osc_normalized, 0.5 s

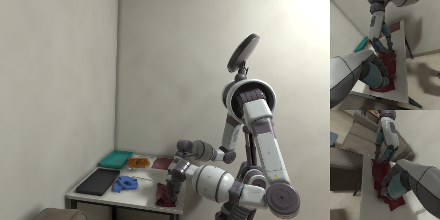R 391 78 47, 2 2 -100, 47 88 3, 3, tips 21 46 153, 30 70 154, 6 70 154. L 381 226 45, 5 -6 -100, -50 87 -8, 5, tips 21 -45 153, 30 -70 155, 6 -71 155. Base. Camera 266 1400 704, 16 -98 -14, -98 -17 6

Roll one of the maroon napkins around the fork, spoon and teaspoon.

[-0.043, 0.030, -0.030, 0.001, -0.002, 0.418, 0.71, 0.000, -0.050, 0.000, 0.001, 0.042, 0.000, 0.000, 0.044, 0.000, -0.042, -0.024, -0.022, 0.021, 0.015, -0.403, 0.73, -0.003, 0.039, 0.003, -0.001, -0.042, 0.000, 0.000, -0.037, -0.002, 0.000, 0.000, 0.000]
